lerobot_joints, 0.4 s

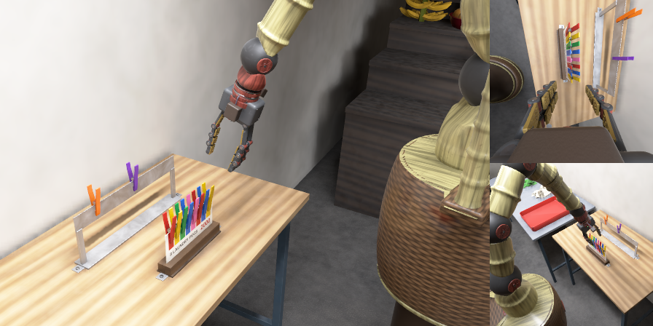R joints -32 17 25 109 -30 13 -42, 532 281 276, 32 7 -95, 92 21 33, 64. Torso joints 397. Camera -226 1058 819, 59 -66 -46, -74 -67 3
{"j1.pos": -32.2, "j2.pos": 17.1, "j3.pos": 24.5, "j4.pos": 109.1, "j5.pos": -29.8, "j6.pos": 12.7, "j7.pos": -42.3, "grip.pos": 48, "t1.pos": 396.7}

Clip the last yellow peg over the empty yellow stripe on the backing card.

{"done": true}
